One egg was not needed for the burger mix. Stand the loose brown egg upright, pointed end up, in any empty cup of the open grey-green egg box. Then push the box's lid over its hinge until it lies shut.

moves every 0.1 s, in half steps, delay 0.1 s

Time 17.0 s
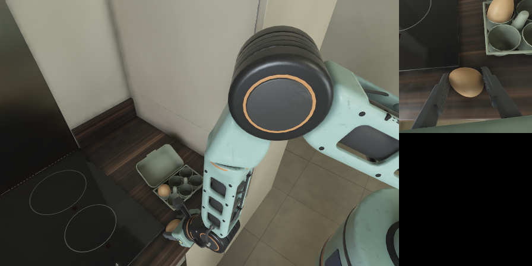C542 R475674335445574539557500582050e520536311

hold
R500500500500498500512
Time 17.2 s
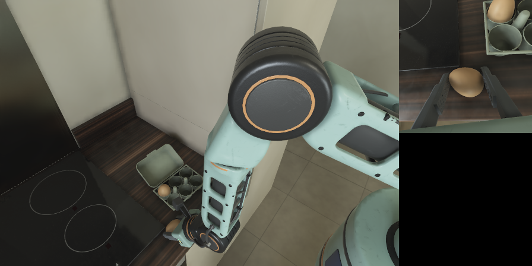C542 R475674335445574539557500582050e520536311

hold
hold
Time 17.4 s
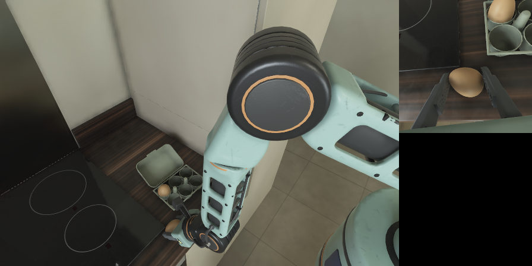C542 R475674335445574538557500582050e521536312

R500500500500500500500
R499500499
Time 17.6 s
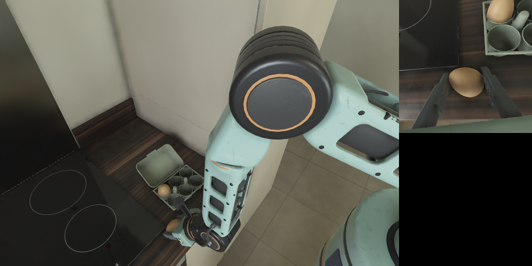C542 R475674335445574538557500582061e521536312

hold
hold
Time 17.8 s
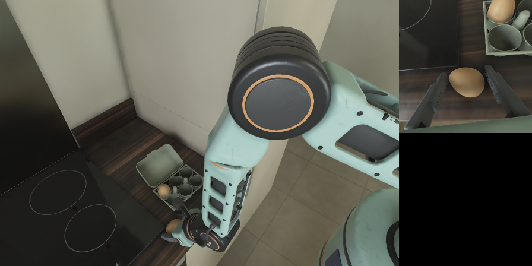C542 R475674335445574538557500582062e521536312

hold
hold
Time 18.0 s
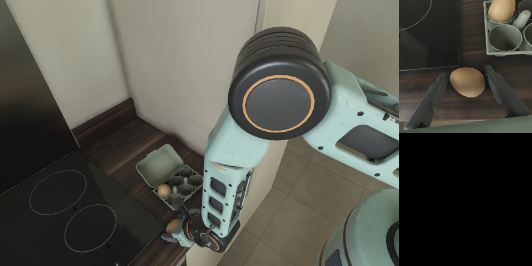C542 R475674335445574538557500582062e520536312

hold
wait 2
R503498503
